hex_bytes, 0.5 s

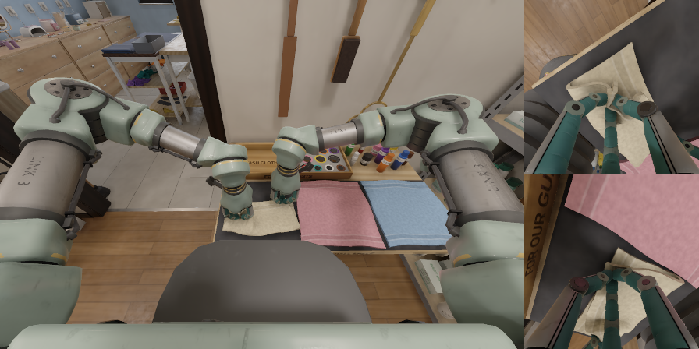R 71 511 333, 0 100 0, 0 0 -100, 0, tips 0 -6 148, 8 5 148, -8 5 148. L -71 508 276, 0 100 2, 0 -2 100, 6, tips 0 8 147, 10 -7 148, -10 -8 148. Base. Head 0 49. Camera 542, 0 75 66, 100 0 0

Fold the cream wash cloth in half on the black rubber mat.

801800851800800800B428009836E066170C65C9A071264E8077FA84881C7FE7FDB72800800800800800800800800800800800800800800
